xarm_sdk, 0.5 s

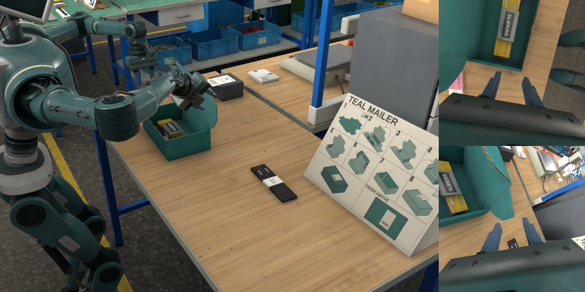R 517 -212 241, 69 37 -63, 71 -16 69, 45. L 428 134 169, 1 -24 -97, -100 -1 0, 45. Base. Camera 4 -1345 849, 37 76 -53, 89 -45 -1
right.set_servo_cartesian([516.9, -212.4, 240.5, 132.3, -21.6, 99.7])
right.set_gripper_position(347)
left.set_servo_cartesian([427.6, 134.2, 169.2, -179.7, -13.6, -89.5])
left.set_gripper_position(349)
base.move(0.0, 0.0, 0.0)

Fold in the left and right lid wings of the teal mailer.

right.set_servo_cartesian([530.1, -228.0, 234.1, 158.4, -36.0, 97.6])
left.set_servo_cartesian([490.2, 199.3, 221.1, -178.3, -32.8, -90.7])
base.move(0.0, 0.1, 0.0)
